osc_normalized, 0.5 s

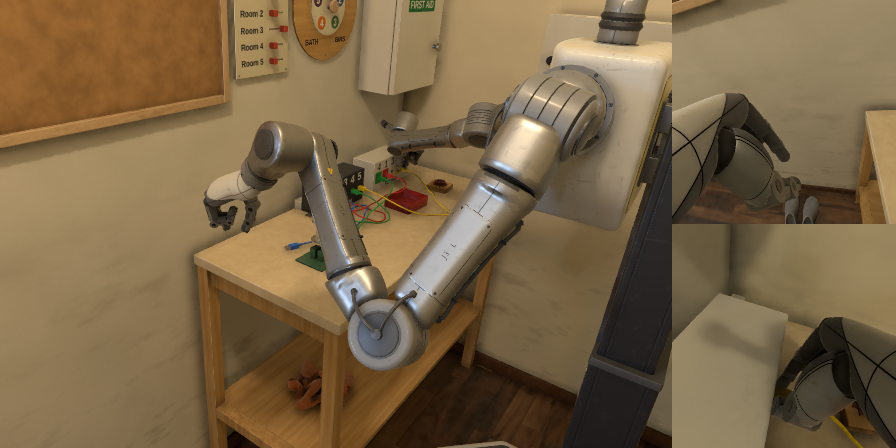R 745 -636 879, 30 -7 -95, -18 -98 1, 3, tips 16 36 134, 17 62 135, 7 49 67, -11 47 60. L 573 371 1062, 14 -28 -95, -88 -47 1, 10, tips 16 -32 134, 16 -70 135, 7 -47 80, -11 -44 71. Base. Camera -96 1013 1511, 51 -75 -43, -81 -58 5

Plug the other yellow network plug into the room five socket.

[-0.011, -0.002, 0.002, 0.000, 0.000, 0.000, 0.91, -0.008, -0.095, 0.027, -0.016, 0.073, 0.026, 0.000, 0.000, 0.000, 0.000, 0.000, 0.000, -0.002, 0.000, 0.001, 0.000, 0.000, 0.000, 0.81, 0.000, 0.000, 0.000, 0.000, 0.000, 0.000, 0.000, 0.000, 0.000, 0.000, 0.000, 0.000, 0.000, 0.000, 0.000]
